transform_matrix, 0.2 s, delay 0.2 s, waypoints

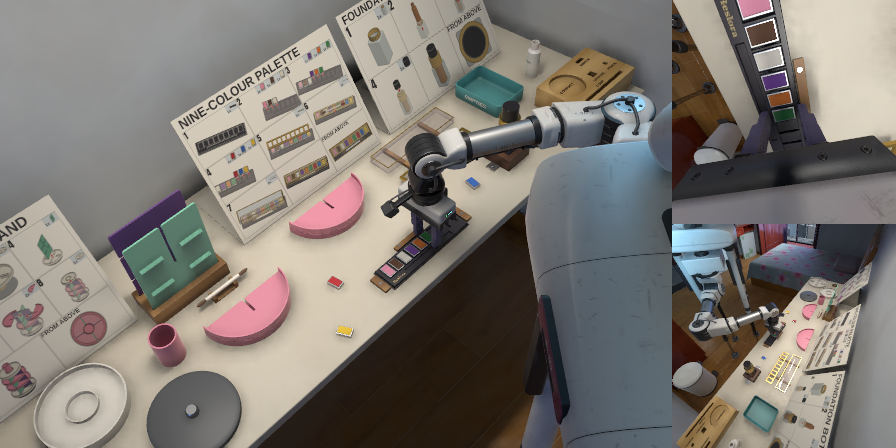R 544 321 802, 0 0 -100, 70 71 0, 39. Base. Camera -369 347 1909, 65 11 -75, 4 -99 -11
matrix: -0.715 0.699 0.002 0.544 0.699 0.715 0.001 0.321 -0.001 0.002 -1.000 0.802; gripper: 0.039
base: 0.000 0.000 0.000

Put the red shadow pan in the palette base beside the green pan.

matrix: -0.714 0.701 0.002 0.526 0.701 0.714 0.003 0.354 0.001 0.003 -1.000 0.827
